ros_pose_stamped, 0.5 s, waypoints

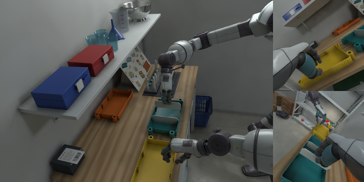R 734 -58 104, 3 7 -100, 31 95 7, 0, tips 21 48 153, 34 68 154, 8 67 153. L 774 357 89, 32 -11 -94, -89 32 -34, 20, tips 21 -38 153, 34 -78 155, 9 -79 155. Base. Camera 870 963 883, 4 -83 -55, -99 3 -12
right_pose: {position: {x: 0.7343, y: -0.0580, z: 0.1037}, orientation: {x: 0.157, y: 0.987, z: 0.035, w: 0.012}}
right_gripper: {position: 0.0000}
right_thumb: {thumb_x: 0.0210, thumb_y: 0.0480, thumb_z: 0.1527}
right_index: {index_x: 0.0340, index_y: 0.0677, index_z: 0.1543}
right_middle: {middle_x: 0.0079, middle_y: 0.0667, middle_z: 0.1533}
left_pose: {position: {x: 0.7741, y: 0.3572, z: 0.0890}, orientation: {x: -0.568, y: 0.805, z: -0.139, w: 0.101}}
left_gripper: {position: 0.0197}
left_thumb: {thumb_x: 0.0215, thumb_y: -0.0383, thumb_z: 0.1529}
left_index: {index_x: 0.0337, index_y: -0.0781, index_z: 0.1547}
left_middle: {middle_x: 0.0090, middle_y: -0.0785, middle_z: 0.1546}
base: {forward: 0.0000, left: 0.0000, turn_left: 0.000}

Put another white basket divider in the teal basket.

right_pose: {position: {x: 0.7335, y: -0.0584, z: 0.0909}, orientation: {x: 0.153, y: 0.988, z: 0.031, w: 0.014}}
right_gripper: {position: 0.0001}
right_thumb: {thumb_x: 0.0233, thumb_y: 0.0641, thumb_z: 0.1466}
right_index: {index_x: 0.0321, index_y: 0.0606, index_z: 0.1513}
right_middle: {middle_x: 0.0080, middle_y: 0.0589, middle_z: 0.1498}
left_pose: {position: {x: 0.7738, y: 0.3572, z: 0.0892}, orientation: {x: -0.568, y: 0.805, z: -0.139, w: 0.101}}
left_gripper: {position: 0.0200}
left_thumb: {thumb_x: 0.0211, thumb_y: -0.0382, thumb_z: 0.1532}
left_index: {index_x: 0.0338, index_y: -0.0785, index_z: 0.1541}
base: {forward: 0.0002, left: 0.0001, turn_left: 0.000}
